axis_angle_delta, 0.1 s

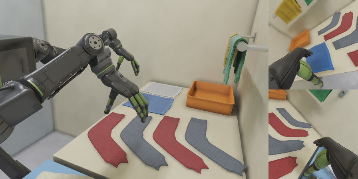R 553 -108 1019, 0 0 -100, 100 0 0, 96, tips 15 -12 123, 21 106 124, 4 106 125, -13 107 122, -28 104 102. L 455 400 1012, 0 0 -100, -100 0 0, 96, tips 15 12 123, 21 -106 124, 4 -106 125, -13 -107 122, -28 -104 102. Base. Camera 651 -639 1293, -13 93 -34, 99 16 5

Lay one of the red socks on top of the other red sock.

right position: 0.2 0.4 -0.1; rotation: -0.79 0.61 0.09 0.3
left position: 0.3 0.4 -0.3; rotation: -0.77 0.64 -0.03 0.4
base: 2.3 3.8 -2.9
